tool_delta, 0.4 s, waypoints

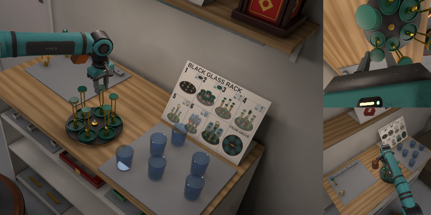R -166 903 1202, 1 100 1, -69 1 -73, 39. Base. Camera 1064, 7 63 77, 99 -11 0

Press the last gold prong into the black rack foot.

R500499503499500500490 B500500500
